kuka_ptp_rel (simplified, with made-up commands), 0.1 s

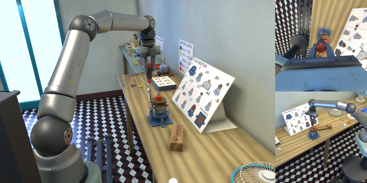R joints -3 41 -36 65 23 81 108, 631 -172 281, -1 0 -100, 67 -74 -1, 31. Torso joints 507. Base. Camera -439 -409 610, 89 25 -38, 25 -97 -7

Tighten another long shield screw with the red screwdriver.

PTP_REL {A1 1.04, A2 -0.60, A3 2.24, A4 0.18, A5 -1.59, A6 -0.36, A7 -10.08}
GRIP(21.6)
